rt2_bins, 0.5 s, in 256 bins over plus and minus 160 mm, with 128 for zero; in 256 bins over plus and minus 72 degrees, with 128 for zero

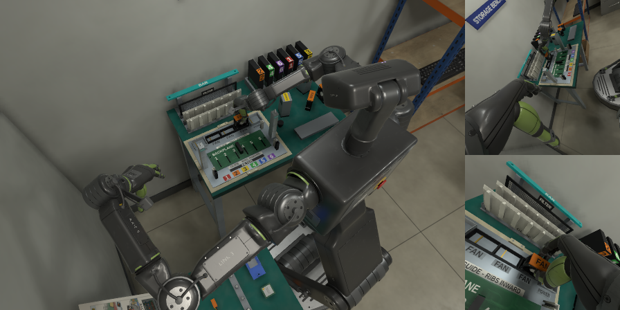R 532 -51 40, -2 3 -100, 98 -19 -3, 19, tips 15 29 124, 23 63 126, 6 63 125, -10 43 56, -22 42 51. L 346 447 270, -1 -1 -100, -49 87 -1, 96, tips 15 12 123, 21 -106 124, 4 -106 125, -13 -107 122, -28 -104 102. Base. Camera -139 502 1136, 42 -31 -85, -63 -78 -2

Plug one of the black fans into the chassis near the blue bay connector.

0 128 128 119 128 128 128 246 129 137 121 127 123 126 128 124 125 128 128 128 128 128 128 127 128 128 128 128 128 0 128 128 128 128 128 128 128 128 128 128 128 128 128 128 128 128 128 128
